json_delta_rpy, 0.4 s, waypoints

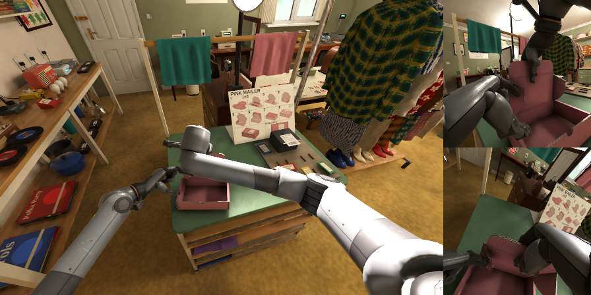R 578 39 961, -6 13 -99, 95 -29 -9, 0, tips 10 40 121, 24 51 123, 6 55 126, -14 60 120. L 528 120 913, 16 -71 -69, -87 22 -43, 41, tips 17 -8 124, 27 -86 125, 6 -44 75, -13 -40 67. Base. Head -6 43. Camera 130 -9 1456, 73 -7 -68, -10 -100 0

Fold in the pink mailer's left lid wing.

{"right": {"position": {"x": -0.6, "y": 0.0, "z": -8.2}, "rotation": {"roll": -0.3, "pitch": 0.7, "yaw": 0.2}, "thumb": {"thumb_x": 12.5, "thumb_y": 30.6, "thumb_z": -15.9}, "index": {"index_x": -1.2, "index_y": -15.2, "index_z": -7.5}, "middle": {"middle_x": 0.0, "middle_y": -12.7, "middle_z": -6.2}, "ring": {"ring_x": 0.0, "ring_y": -1.6, "ring_z": -0.4}}, "left": {"position": {"x": -4.7, "y": 69.7, "z": 8.2}, "rotation": {"roll": 1.2, "pitch": 4.4, "yaw": 2.1}, "grip": 0.43, "thumb": {"thumb_x": 0.8, "thumb_y": 0.0, "thumb_z": 0.0}, "index": {"index_x": 0.2, "index_y": 0.4, "index_z": 0.3}, "middle": {"middle_x": 0.0, "middle_y": -0.2, "middle_z": 0.3}, "ring": {"ring_x": -0.1, "ring_y": 0.2, "ring_z": -0.2}}, "head": {"pan": 0.1, "tilt": 0.0}}
